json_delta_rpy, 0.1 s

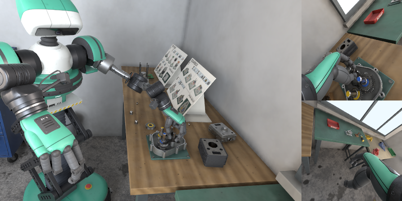R 577 -299 223, -1 1 -100, 100 8 -1, 58, tips 15 10 125, 24 83 125, 6 84 126, -10 40 66, -22 39 59. L 618 184 68, 4 -5 -100, -93 -36 -2, 12, tips 15 -33 124, 24 -60 126, 7 -60 125, -10 -43 56, -22 -42 51. Base. Camera 911 -485 574, -49 76 -43, 81 58 10

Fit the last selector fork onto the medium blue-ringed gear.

{"left": {"position": {"x": -0.3, "y": -0.5, "z": 0.3}, "grip": 0.00, "thumb": {"thumb_x": -0.3, "thumb_y": 1.0, "thumb_z": 0.0}}}
